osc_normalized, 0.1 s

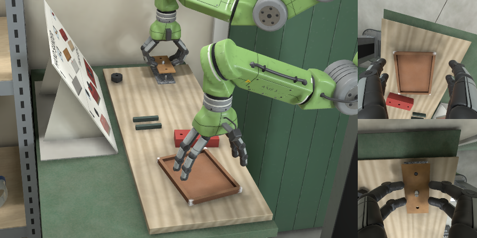R 450 -406 54, 0 0 -100, -100 1 0, 44, tips 18 -31 132, 18 28 130, -18 29 130, -18 -30 130. L 478 196 104, 0 0 -100, 98 20 0, 126, tips 18 74 147, 18 -74 147, -18 -74 147, -18 74 147. Base. Camera 849 1221 870, -23 -82 -52, -97 24 6

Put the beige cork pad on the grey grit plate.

[0.000, 0.000, 0.000, 0.000, 0.000, 0.000, 0.54, 0.000, 0.000, 0.000, 0.000, 0.000, 0.000, 0.000, 0.000, 0.000, 0.000, 0.000, 0.000, 0.000, 0.000, 0.000, 0.000, 0.000, 0.000, -1.00, 0.000, 0.000, 0.000, 0.000, 0.000, 0.000, 0.000, 0.000, 0.000, 0.000, 0.000, 0.000, 0.000, 0.000, 0.000]
